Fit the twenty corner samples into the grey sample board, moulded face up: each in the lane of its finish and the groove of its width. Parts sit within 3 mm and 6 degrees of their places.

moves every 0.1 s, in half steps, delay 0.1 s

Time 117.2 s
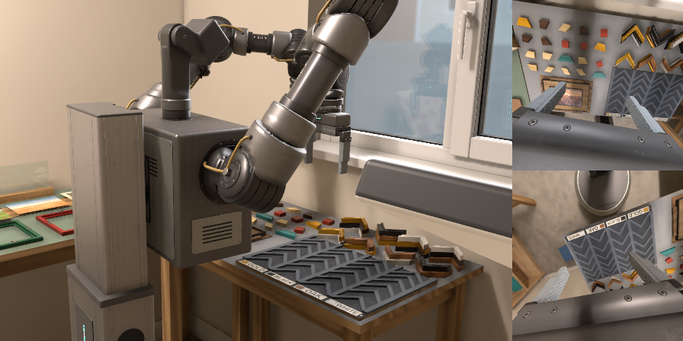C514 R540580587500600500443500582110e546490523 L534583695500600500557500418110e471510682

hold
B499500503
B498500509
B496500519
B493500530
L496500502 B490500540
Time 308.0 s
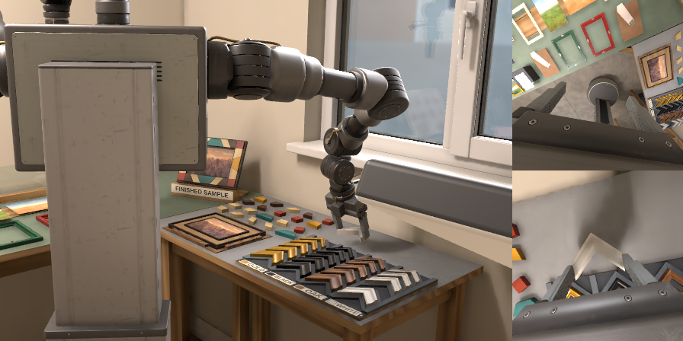C514 R572646657528593524567499426087e576538601 L362534675500600500600500507110e342462614

R498500375e539484416
R498500378
R498502375
R496500376
R496500376
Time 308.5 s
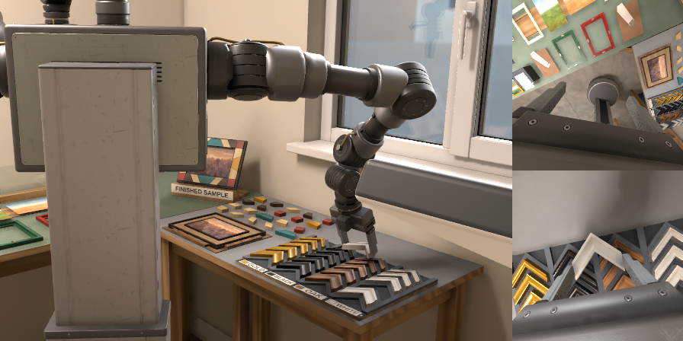C514 R571646627528593524567499426087e585534581 L362534675500600500600500507110e342462614

R496500376
R497500379499502502500
R497500382
R499500383
R498504398e503484472
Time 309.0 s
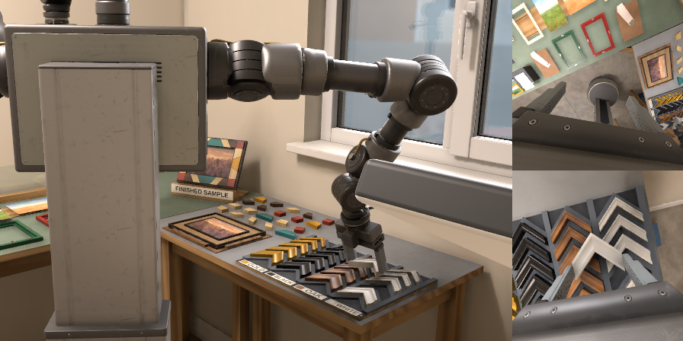C514 R570646597528593523566499425087e589529562 L362534675500600500600500507110e342462614

R500506422e502496494
R498512453e501506508
R499514479e500514510
R499514494
R500514500
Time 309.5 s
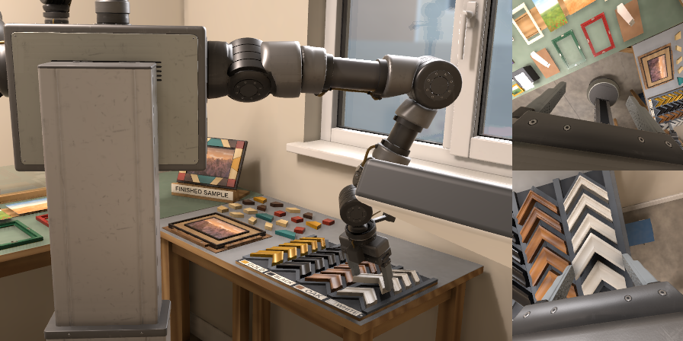C514 R570648579528593523566499425087e589528559 L362534675500600500600500507110e342462615

R500512500
hold
R500502500
hold
hold
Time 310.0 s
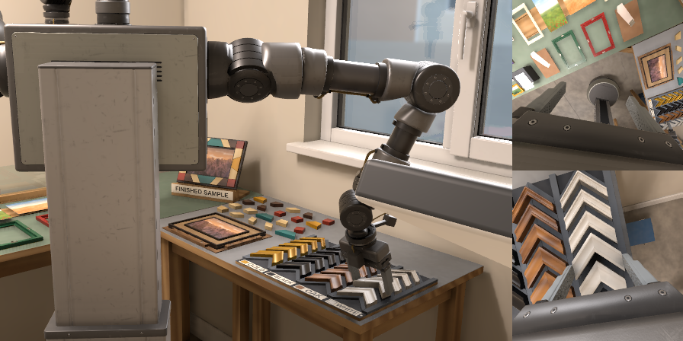C514 R570650579528593523566499425087e589530561 L362534675500600500600500507110e342462614

hold
R498502499
R498504499
R500508497
R500510500
R498512499
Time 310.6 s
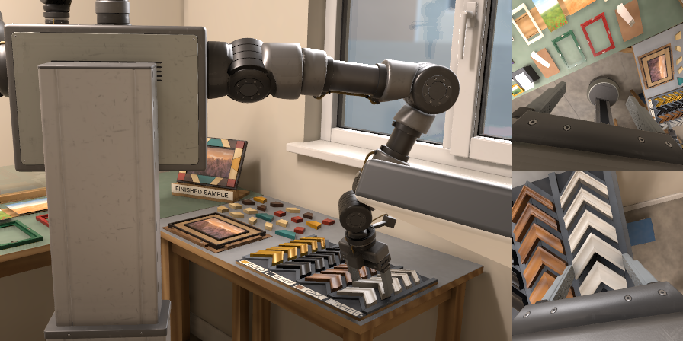C514 R570651579528593524566499425087e589531562 L362534675500600500600500507110e342462614

R500508500
R500504500
hold
hold
R500500500500500500510
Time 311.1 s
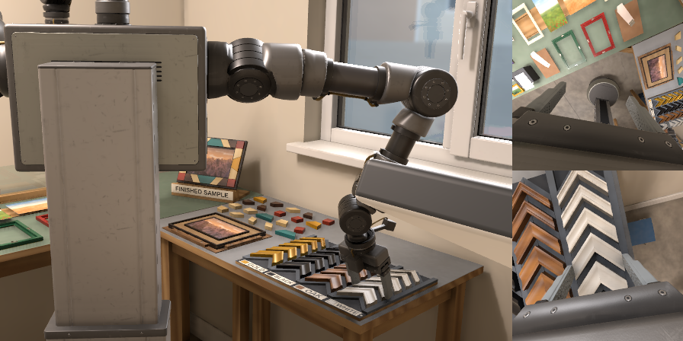C514 R570653579528593523566499425087e589533563 L362534675500600500600500507110e342462614

R500500500500500500508
hold
hold
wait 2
R500492500
R500480500
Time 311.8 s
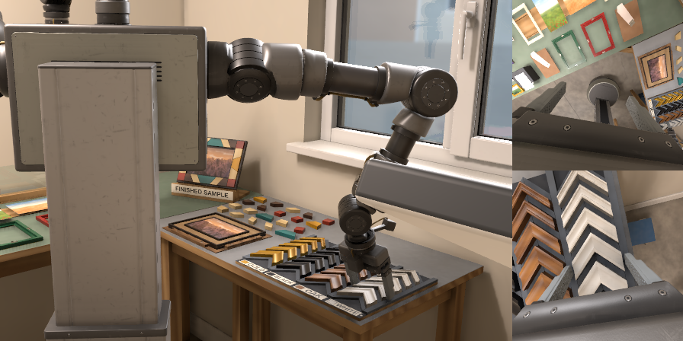C514 R570653579528593523566499425095e589533563 L362534675500600500600500507110e342462614

R500462500498500503500
R500448500494500508500
R502436504489500514500
R502430504485500519500
R505432504483500519500
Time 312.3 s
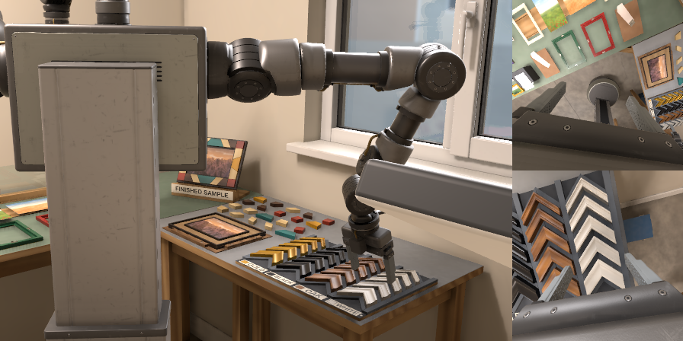C514 R570642580522596519566500425095e589522555 L362534675500600500600500507110e342462614

R506438502483500519500
R506454502485500516500
R503470500489500511500
R500486500
hold
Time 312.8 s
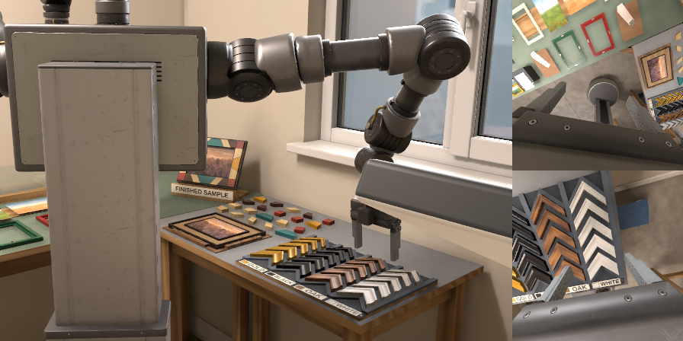C514 R571630580509599507566500425095e588509546 L362534675500600500600500507110e342462614

hold
hold
hold
hold
hold
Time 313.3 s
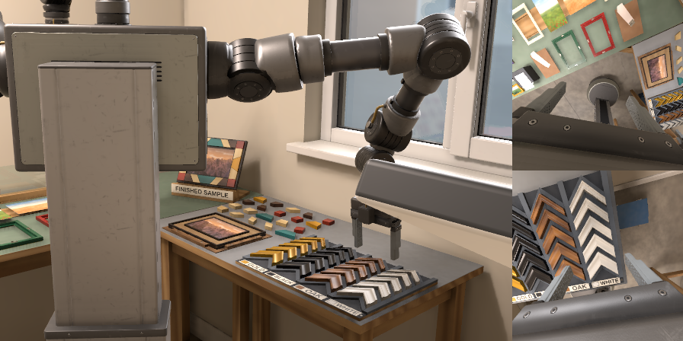C514 R571630580509599507566500425095e588509546 L362534675500600500600500507110e342462614

hold
hold
hold
hold
hold
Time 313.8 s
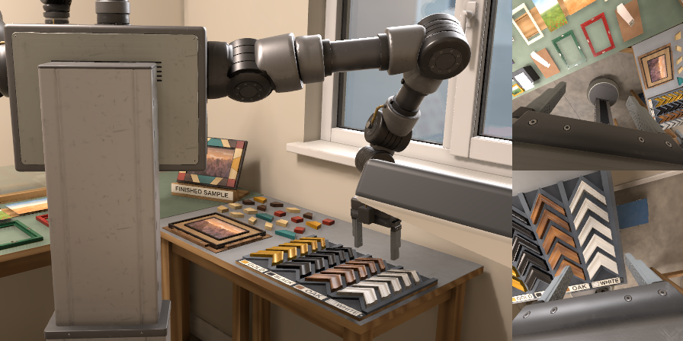C514 R571630580509599507566500425095e588509546 L362534675500600500600500507110e342462614

done
